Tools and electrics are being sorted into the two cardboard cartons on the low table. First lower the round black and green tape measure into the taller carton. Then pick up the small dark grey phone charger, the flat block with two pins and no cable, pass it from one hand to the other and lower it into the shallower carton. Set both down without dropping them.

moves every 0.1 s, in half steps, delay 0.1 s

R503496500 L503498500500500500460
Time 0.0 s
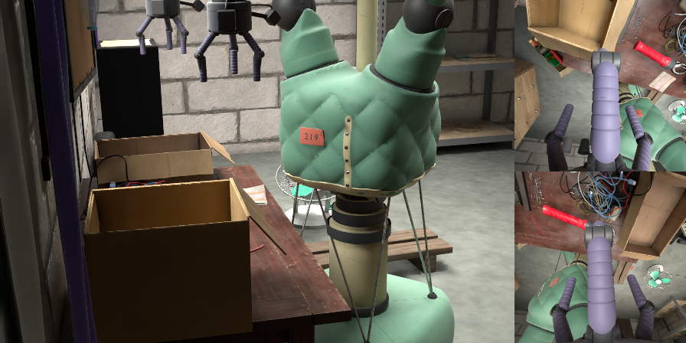C516 R441551691500600500417500555102e499438733 L486550585500600500417500555102e561457616

L496506507496502499460
L486520517493508496460
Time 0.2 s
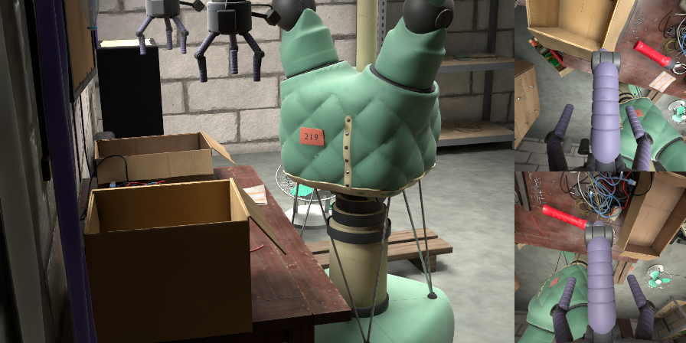C516 R441550691500600500417500556102e499438733 L486551585500600500417500556100e561457616

L471544533485514493460
R502498501 L457568547478522489460
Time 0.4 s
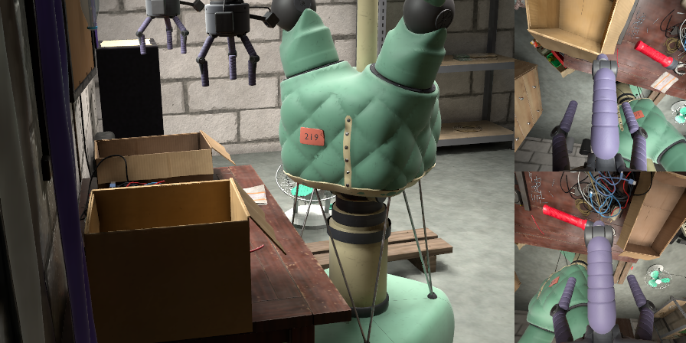C516 R441550691500600500417500556102e499438733 L484553587502600497419503558070e558458617

L445586558472526487460
L437596567468530485472
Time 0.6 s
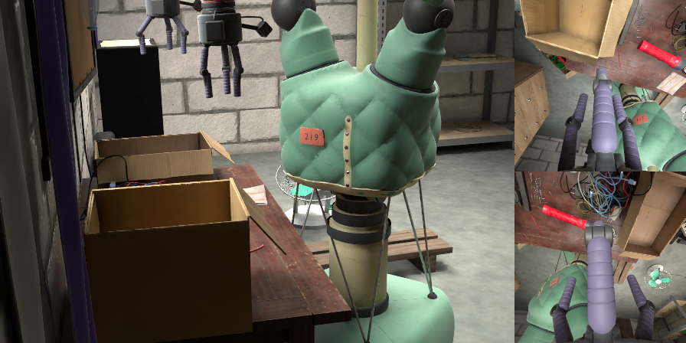C516 R441551691500600500417500556102e499438733 L480560591505599490423511563035e552460619

L433598569465532486500
L433600572465532486500
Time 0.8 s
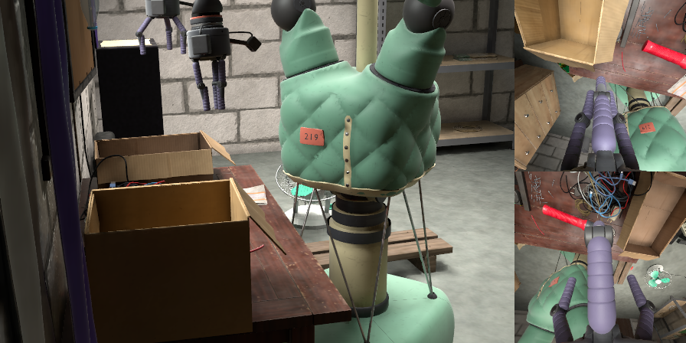C516 R441551691500600500417500555102e499438733 L474568596509598480429520568022e544465623

L432602570465532486500
L433604569465532486500
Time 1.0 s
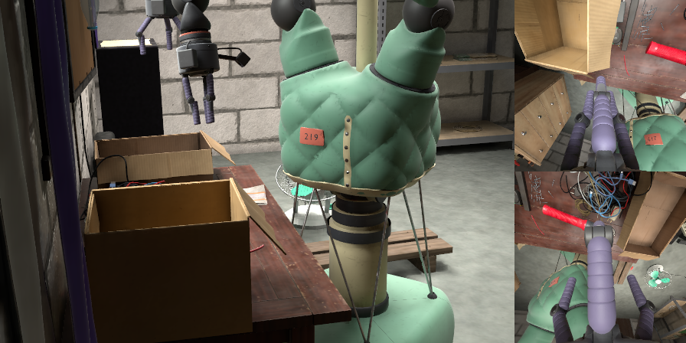C516 R441551691500600500417500555102e499438733 L470574600510596472435527571022e540468626

L434604562465534486500
L436604553465534486500
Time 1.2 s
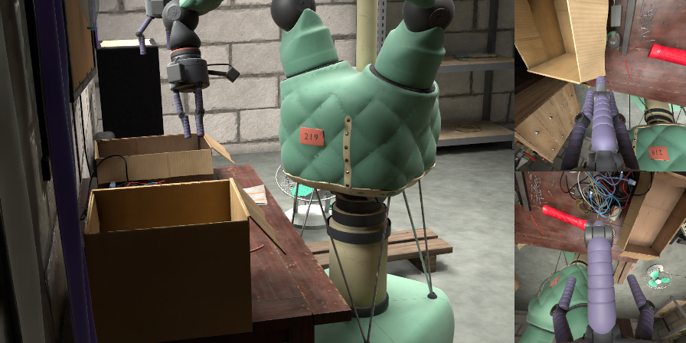C516 R441551691500600500417500555102e499438733 L463585607512591460445539573022e527478634

L441604539465534486500
L445606527463534484500
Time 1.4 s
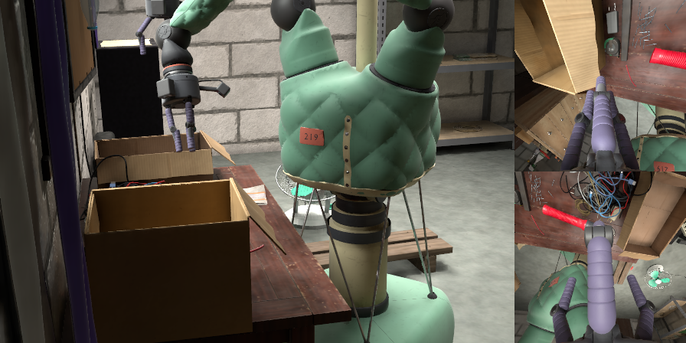C516 R441551691500600500417500555102e499438733 L459591610512588453451546574022e524482637

L451608511463534484500
L456608499463534484500
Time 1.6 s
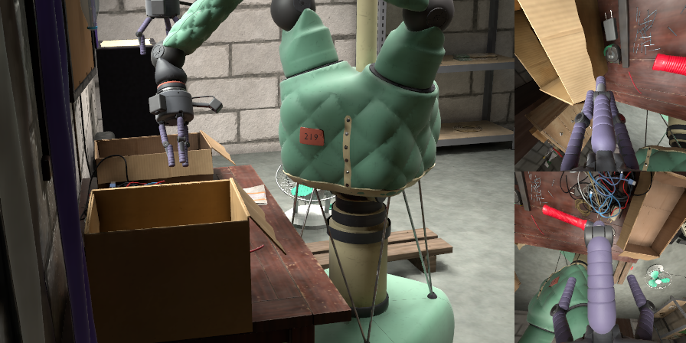C516 R441551691500600500417500555102e499438733 L455600612511582444460555573022e517492642

L462608483463534484500
L465606470465534486500
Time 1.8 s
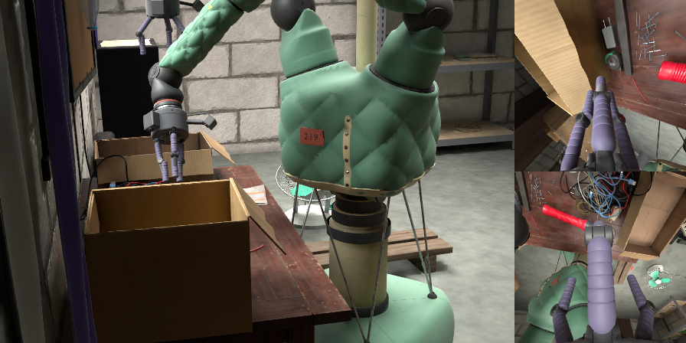C516 R441551691500600500417500555102e499438733 L451609611509576435470564571022e513502646

L471606454463534484500
L476606439465534486500
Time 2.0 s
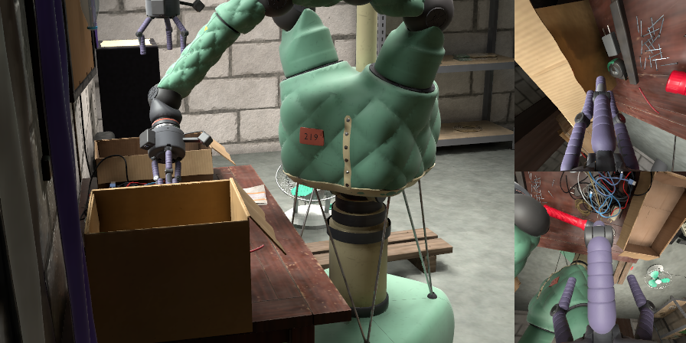C516 R441551691500600500417500555102e499438733 L447620608506567426482574565022e509520648

L482604429465534486500
L488600421466532487500
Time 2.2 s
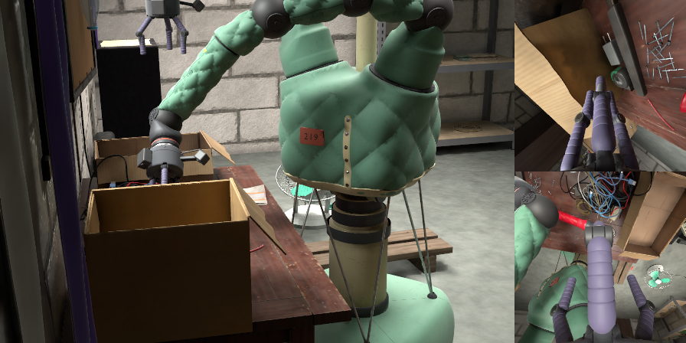C516 R441551691500600500417500555102e499438733 L446626604503561421489579561022e508526649

L492584430471528488500
L497562442477522490500
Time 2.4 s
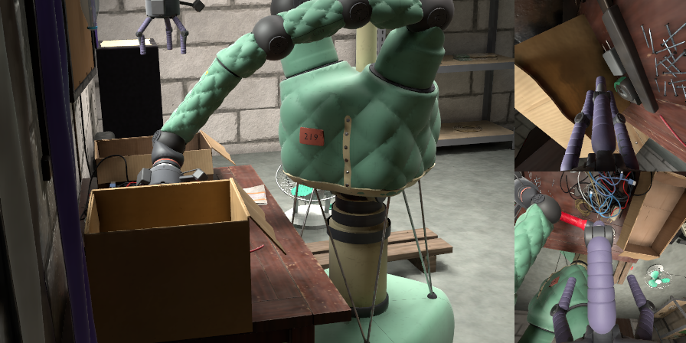C516 R441551691500600500417500555102e499438733 L444636597497553415499585553022e510543647

L499538462
L501516477491508498500
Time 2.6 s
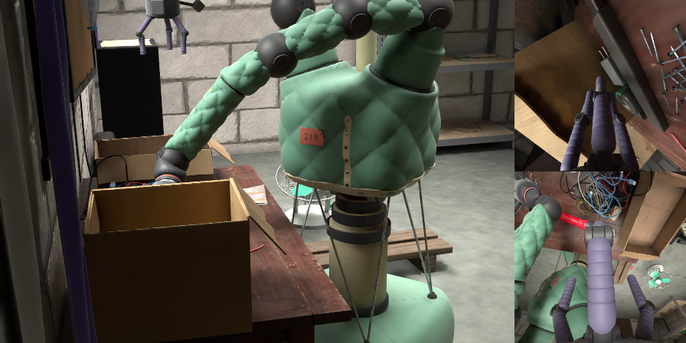C516 R441551691500600500417500555102e499438733 L444640593494548413503588548022e511550647

hold
hold
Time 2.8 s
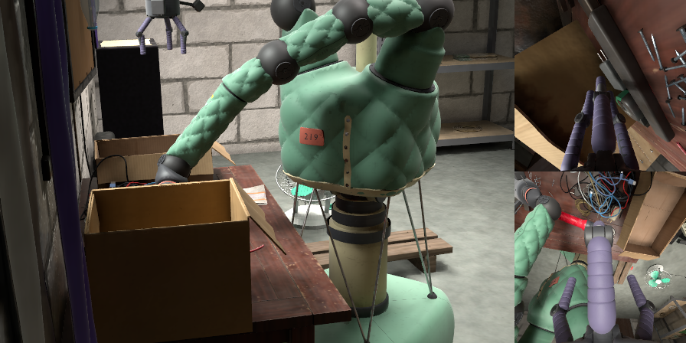C516 R441551691500600500417500556102e499438733 L444641592493547412504588547022e511551646

hold
hold
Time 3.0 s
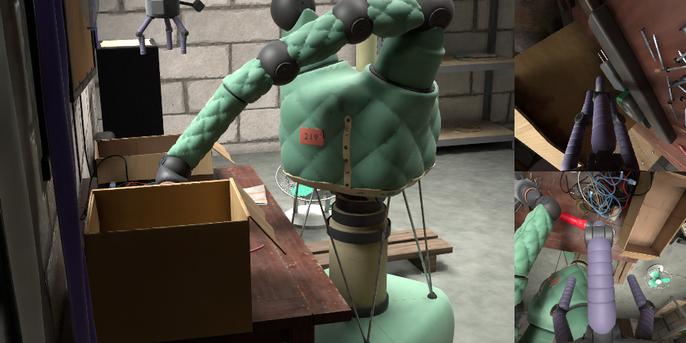C516 R441551691500600500417500555102e499438733 L444641592493547412504588547022e511552646

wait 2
L503494500
hold
L503492500
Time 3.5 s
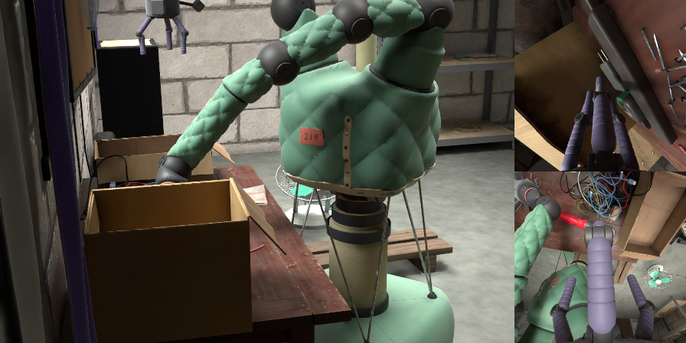C516 R441551691500600500417500555102e499438733 L444641592493547412504588547022e511552646

L503494500
hold
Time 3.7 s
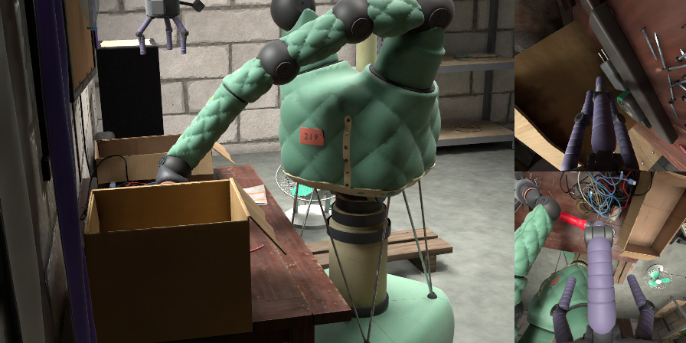C516 R441551691500600500417500555102e499438733 L444641592493547412504588547022e511551646

hold
L502508489
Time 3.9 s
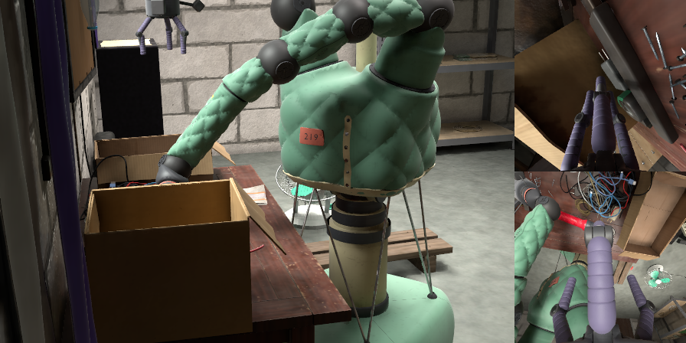C516 R441551691500600500417500555102e499438733 L444641592493547412504588547022e511551646

L500518479
L498528477502500501500
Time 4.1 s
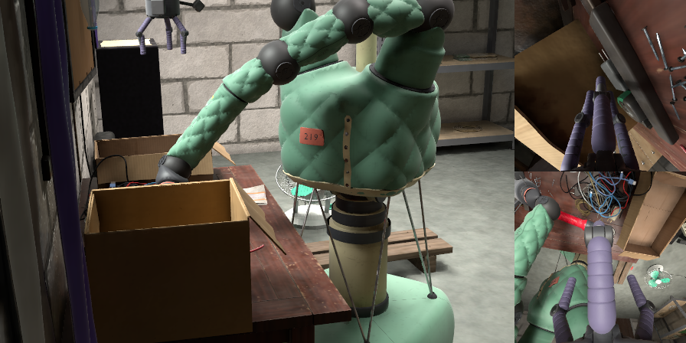C516 R441551691500600500417500555102e499438733 L444642590493547412504588547022e512553646

L502528486
L517520496
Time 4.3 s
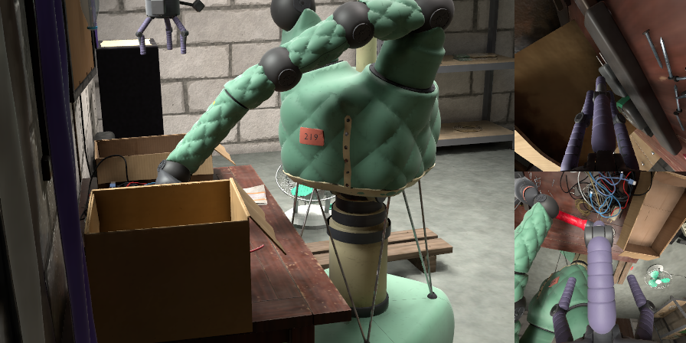C516 R441551691500600500417500555102e499438733 L444644589493547412504588547022e512555645

L536512504
L565512511
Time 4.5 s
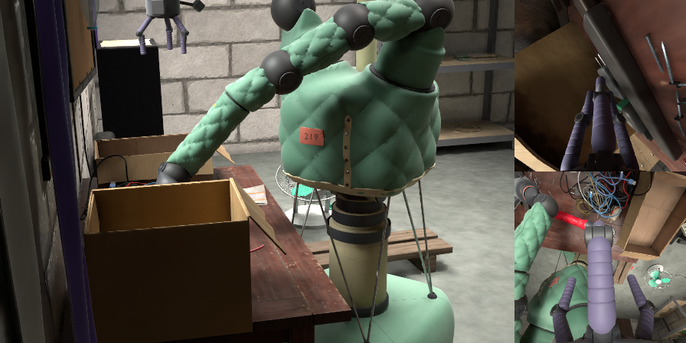C516 R441551691500600500417500555102e499438733 L444644589493547412503588547021e513557645

L588512515501500498500
L603512518
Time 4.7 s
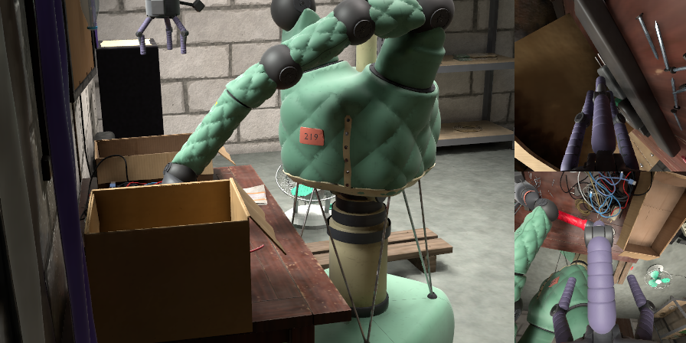C516 R441551691500600500417500555102e499438733 L448645589492546412503589546021e513554644

L615512520
L619512521
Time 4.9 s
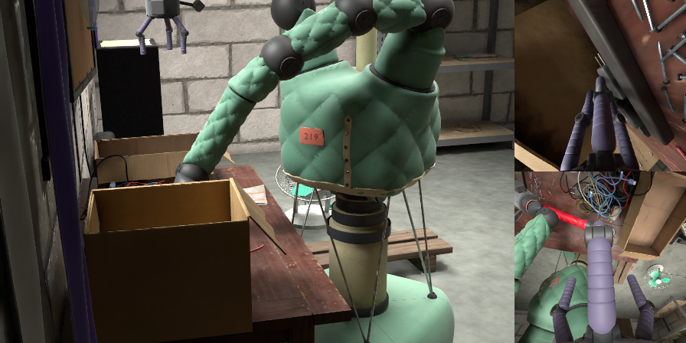C516 R441551691500600500417500555102e499438733 L457645591492546411502589546021e514546640

L621512522
L620512524503496497500
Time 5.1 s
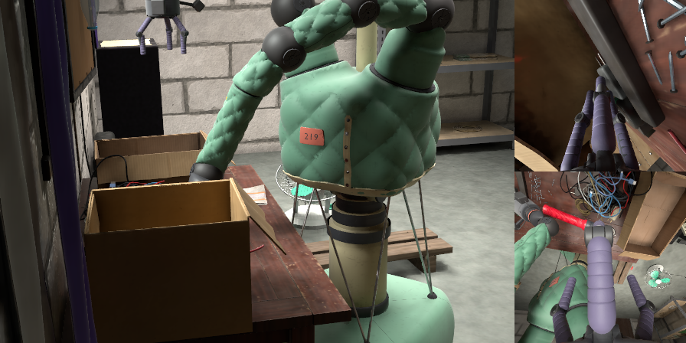C516 R441551691500600500417500555102e499438733 L464645592491546411502589546021e514543639

L618512525504490495500e507472482
L616512531504480495500e503486497
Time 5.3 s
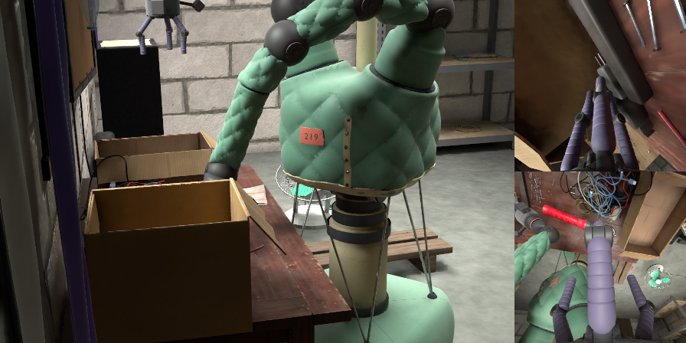C516 R441551691500600500417500555102e499438733 L472645593492545411502589545021e516540637

L612512535504470495500
L599512538504466495500
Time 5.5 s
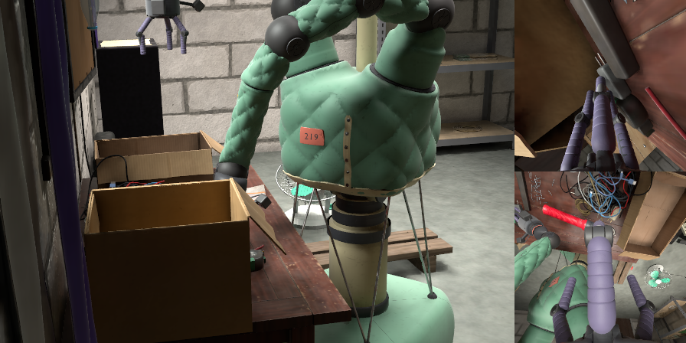C516 R441551691500600500417500556102e499439733 L482645596498545411499589545021e516537637

L588512536505466497500
L570512529505472497500
